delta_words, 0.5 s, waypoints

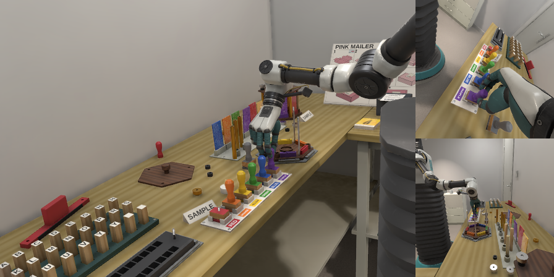R 143 462 1202, 0 100 0, -61 0 -80, 19, tips 15 28 124, 24 62 125, 6 62 125, -10 41 65, -22 39 59. Base. Camera 546, -3 32 95, 99 10 0

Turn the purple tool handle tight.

R right 2 down 2 cw 44 close 19t503524491i498488496m500489495r500500498l501501498 B500500500
